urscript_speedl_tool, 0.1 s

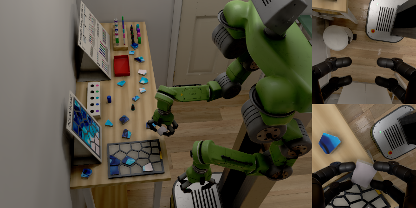R 83 1236 918, 0 100 1, 91 0 -41, 28, tips 19 -21 130, 18 23 130, -18 18 130, -18 -28 131. L 206 1175 600, 0 100 0, 98 0 22, 40, tips 19 28 131, 18 -28 130, -18 -28 131, -18 28 130. Base. Camera 1302, 3 75 66, 100 -4 0

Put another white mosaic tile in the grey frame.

speedl(in_tool([-0.187, 0.027, 0.001, 0.00, -0.02, -1.15]), a=5) # right
rq_move(206) # right
set_thumb([0.000, 0.000, 0.000]) # right
set_index([0.000, 0.000, 0.000]) # right
set_middle([0.000, 0.000, 0.000]) # right
set_ring([0.000, 0.014, -0.013]) # right
speedl(in_tool([0.000, 0.000, 0.000, 0.00, 0.00, 0.00]), a=5) # left
rq_move(174) # left
set_thumb([0.000, 0.000, 0.000]) # left
set_index([0.000, 0.000, 0.000]) # left
set_middle([0.000, 0.000, 0.000]) # left
set_ring([0.000, 0.000, 0.000]) # left
set_base([0.000, 0.000, 0.00])
